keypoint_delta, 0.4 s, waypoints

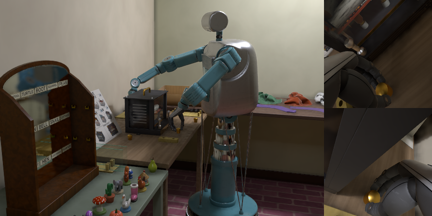R -204 606 2466, 11 98 18, -51 21 -83, 22, tips 15 28 124, 24 66 126, 6 65 125. L 99 602 2122, 20 98 -6, 94 -21 -28, 22, tips 16 -28 124, 24 -65 125, 6 -64 125. Base. Camera 644, 0 22 98, 100 0 0

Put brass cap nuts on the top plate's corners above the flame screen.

R495431477490504490507498514t501510497i499494498m500497499 L483406490487502509514496498t500491498i499504499m500505498 B500500500
